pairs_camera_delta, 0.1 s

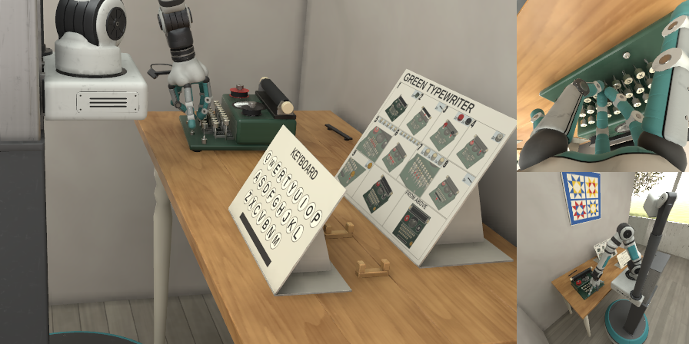R -158 -149 1976, 18 90 40, 94 -28 21, 5, tips 0 -10 147, 111 -36 131, 7 8 147, -7 8 147, -111 -36 131. Base. Camera 580, 7 -94 -33

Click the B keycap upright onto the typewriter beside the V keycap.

position x=+3 y=+1 z=+1 rotation rx=-0.1 ry=+0.9 rz=+0.3 grip=-1 index index_x=+2 index_y=-1 index_z=-2 middle middle_x=-1 middle_y=+1 middle_z=+0 ring ring_x=+2 ring_y=+1 ring_z=+0 little little_x=-2 little_y=+0 little_z=-2
